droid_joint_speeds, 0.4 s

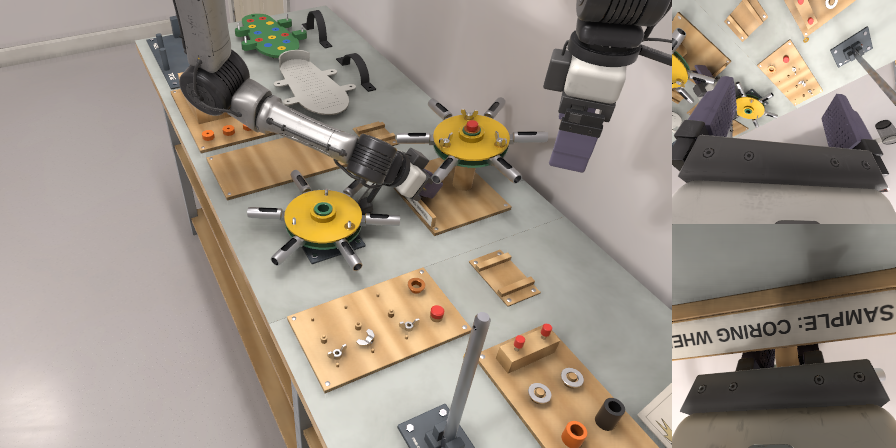R joints -20 -8 -19 96 36 -53 107, 286 61 31, 28 74 -61, -94 35 0, 24. L joints 73 -10 -65 57 60 -103 80, 579 -120 375, 0 0 -100, 36 -93 0, 94. Torso joints 506. Base. Camera 755 -727 756, -49 54 -68, 74 68 0

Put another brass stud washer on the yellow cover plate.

[0.01, 0.01, 0.00, -0.03, 0.08, 0.04, -0.06, 0.74, 0.00, 0.00, 0.00, 0.00, 0.00, 0.00, 0.00, 0.00, 0.000, 0.000, 0.000, 0.000]
